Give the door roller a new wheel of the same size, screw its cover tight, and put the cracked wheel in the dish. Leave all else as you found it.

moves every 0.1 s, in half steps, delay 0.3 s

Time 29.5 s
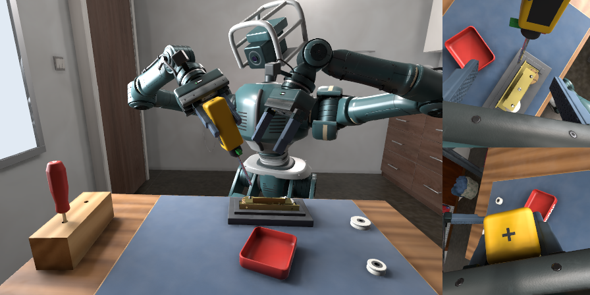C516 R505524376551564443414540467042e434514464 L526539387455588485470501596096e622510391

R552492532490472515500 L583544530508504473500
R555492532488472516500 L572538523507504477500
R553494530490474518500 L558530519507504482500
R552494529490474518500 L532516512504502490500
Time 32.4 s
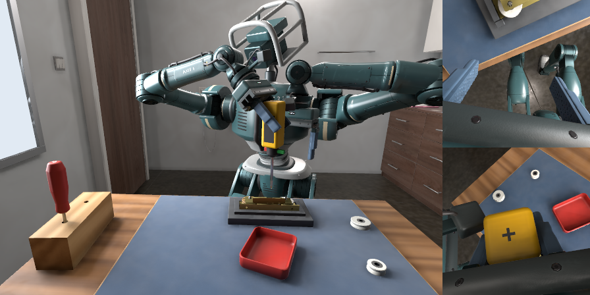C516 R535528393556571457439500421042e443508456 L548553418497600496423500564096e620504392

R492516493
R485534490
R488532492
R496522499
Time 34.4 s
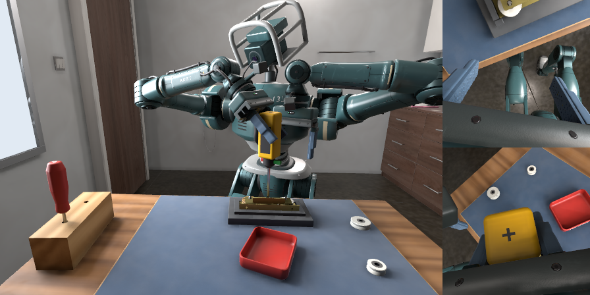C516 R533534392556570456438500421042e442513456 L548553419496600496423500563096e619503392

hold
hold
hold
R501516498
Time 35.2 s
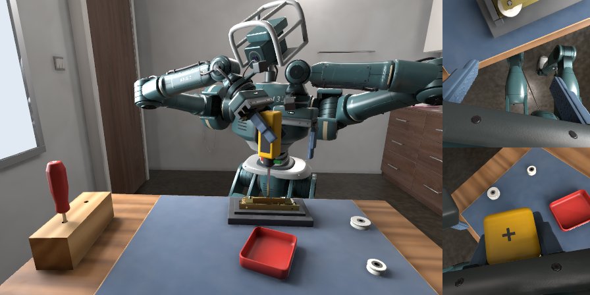C516 R533534392556570456438500421042e442513456 L548553419496600496423500563096e619503392

hold
hold
hold
R500514497
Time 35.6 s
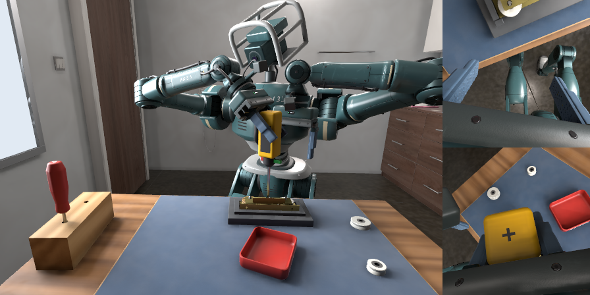C516 R533533392556570456438499421042e442512456 L548553419496600496423500563096e619503392

hold
hold
hold
hold
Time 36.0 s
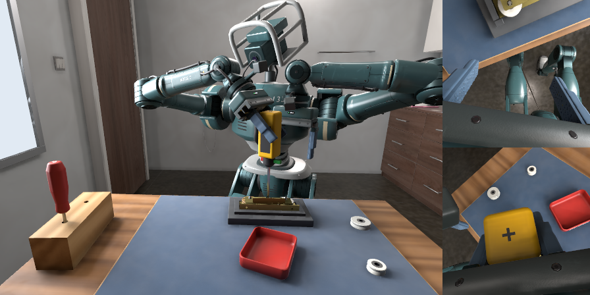C516 R533534392556570456438500421042e442513456 L548553419496600496423500563096e619503392

R501506498
R501498498
R500494500
R499484502 L497500497500498500500
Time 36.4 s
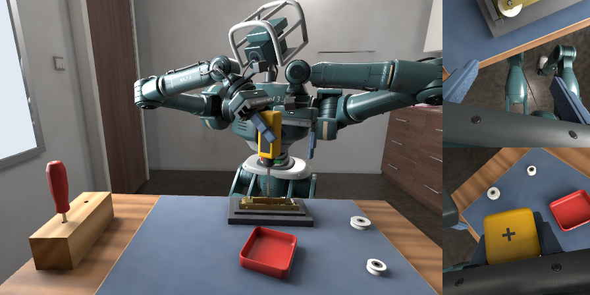C516 R533534392556571456438500421042e442513456 L548553419496600496423500563096e619503392

R492458503500502500500 L485506481501488498500
R481438507500504500500 L472516465501476498500e480500493
R449450516500512500500e473472537 L464520453503466500500e475502492
R417474525500520500500e449484559 L458520448503462500500e471504488
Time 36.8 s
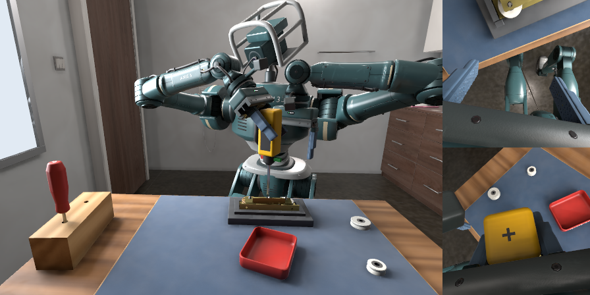C516 R533531392555571457438500421042e442512456 L547553418497600496421500562096e619503392

R401486531500522500500e439498569 L457522446504462498500e465506488
R400492532500522500500e442508572 L458524445503462497500
R402494534500522500500e448510574 L458524445501462498500
R402494534500522500500e454508577 L460524449502464501500
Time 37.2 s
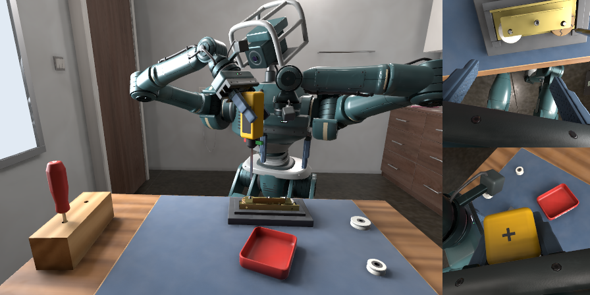C516 R520522396550571451430500429042e436507464 L539557407499600498408500540096e614504390

R402492534502522501500e460510576 L470540461502474501500
R404492531502522501500e467510575 L481556476500484500500
R415494527500520500500e475512565 L491560489500492500500
R432496523500516500500e482508554 L498552499
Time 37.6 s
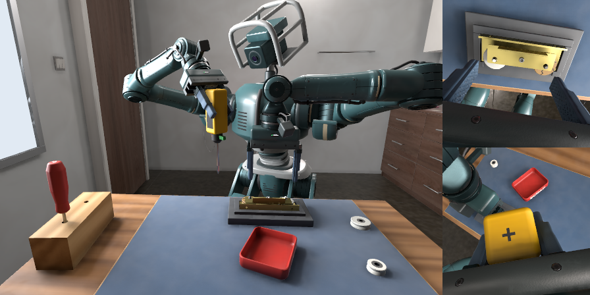C516 R498521403541571443419500441042e425509480 L530563396500600500401500513096e606506387

R463498512 L502532501
hold
hold
hold
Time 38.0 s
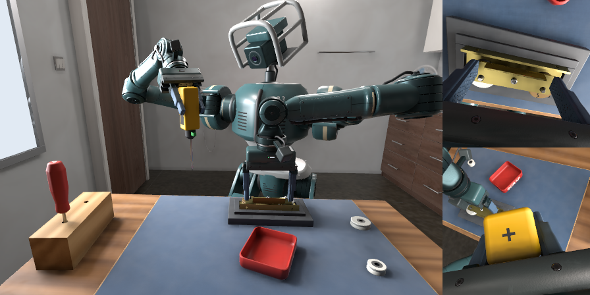C516 R481520409533571438412500453042e419511495 L528575394501600500400500508096e603511385

hold
hold
hold
R502498501
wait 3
L500500497
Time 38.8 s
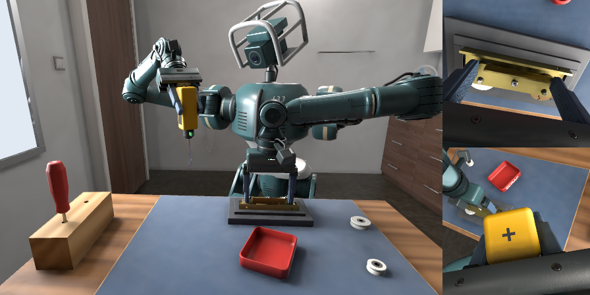C516 R481520409533571438412500453042e418511496 L529575394500600500400500508096e603512385

L501500496500498500472
L500500497
hold
hold
hold
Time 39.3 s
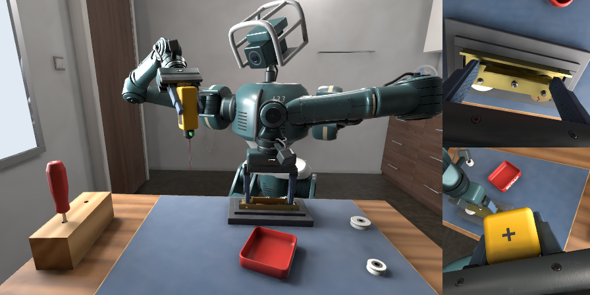C516 R481520409533571438412500453042e418511496 L529575393500600500400500507090e603512385

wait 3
L500498500
L501496498
L501494498
L500492500
hold
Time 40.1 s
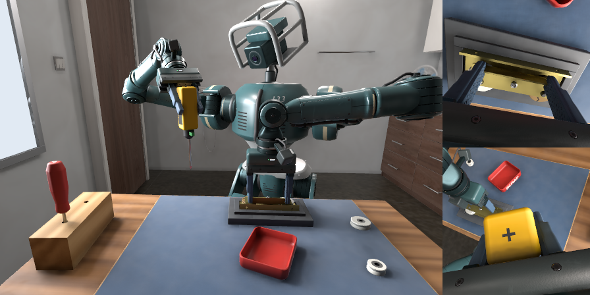C516 R481520409533571438412500453042e418511496 L528575393500600500400500507079e603512385

L500494500
L500494500
L500490500
L500474500
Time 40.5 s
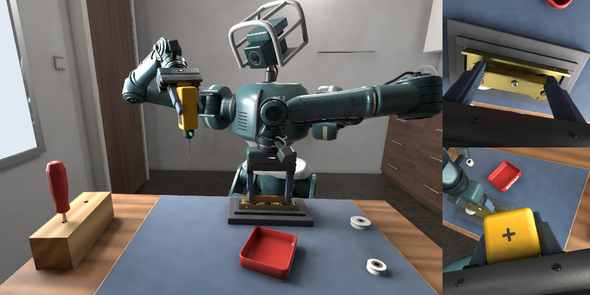C516 R481520409533571438412500453042e418511496 L529574393500600500400500507079e603511385

L500460500
L500472500
L500490500
hold
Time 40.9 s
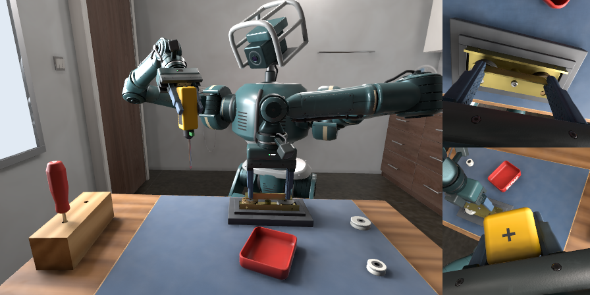C516 R481520409533571438412500453042e418511496 L528571393500600500400500507079e603510386

hold
L472500486
L444500470
L428500458
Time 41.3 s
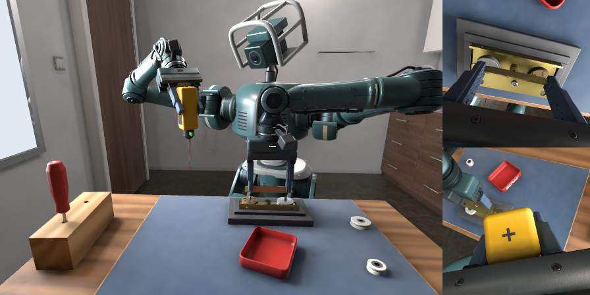C516 R481520409533571438412500453042e418511496 L528567393500600500400500507079e604509386

L420498454499500502500
L418498454
L419498453e417502510
L419500453
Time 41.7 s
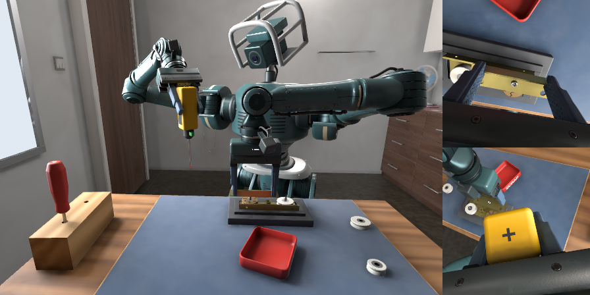C516 R481520409533571438412500453042e418511496 L516567386501600501400501507079e594509385

L419504453
L431528461
L448552471
L473560482
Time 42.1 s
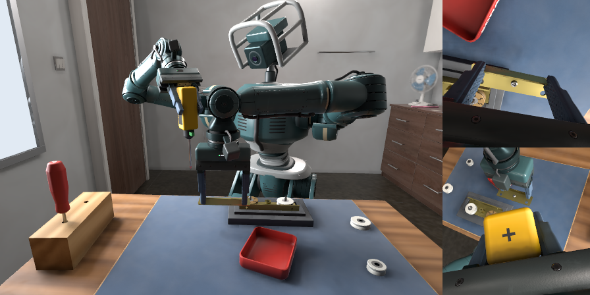C516 R481520409533571438412500453042e418512496 L498567376500600501400500507079e575511387

L492558493
L498546499
L500532500
L500514500
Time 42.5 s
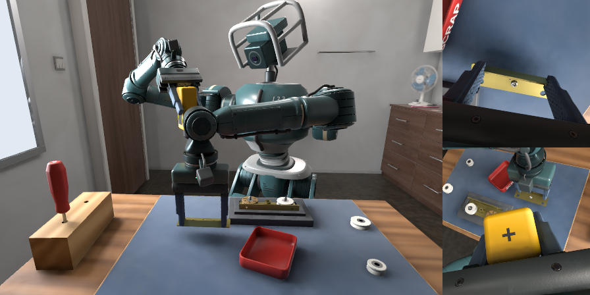C516 R481520409533571438412500453042e418512496 L489578370500600500400500507079e562518390

L502504501500500500517
hold
hold
hold
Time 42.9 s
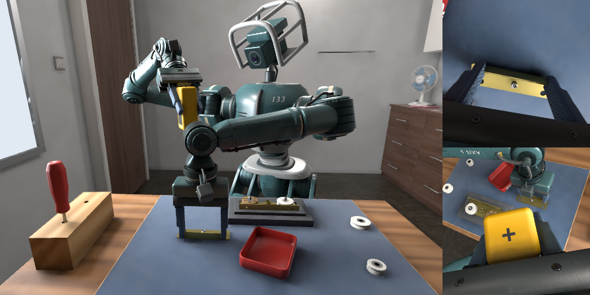C516 R481520409533571438412500453042e418512496 L489584370500600500400500507079e562521390

hold
hold
L500484500
L500470500
L500466500
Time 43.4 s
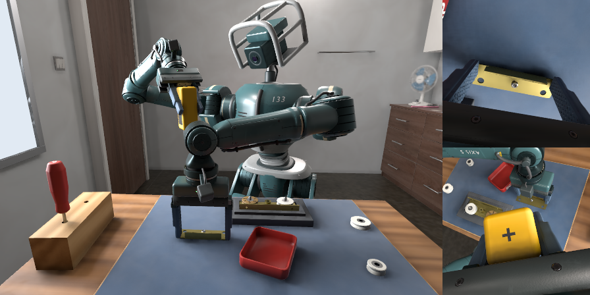C516 R481520409533571438412500453042e418512496 L489584370500600500400500507096e562521389

L502468501500500500463
L511462512500496500500
L526458525500490500500
L545470542500484500500
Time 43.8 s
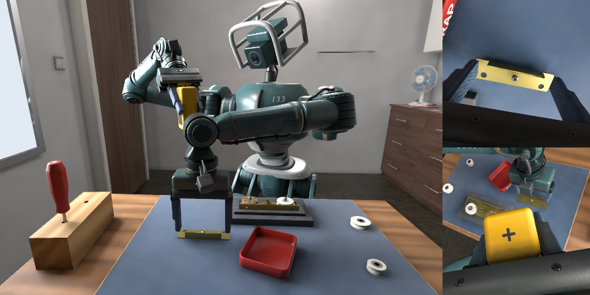C516 R481520409533571438412500453042e418512496 L489579370500600500400500507096e562519390

L558488558500480500500e567472484
L564498564500478500500e567474487
L565500565501478498500
L565502565501478498500
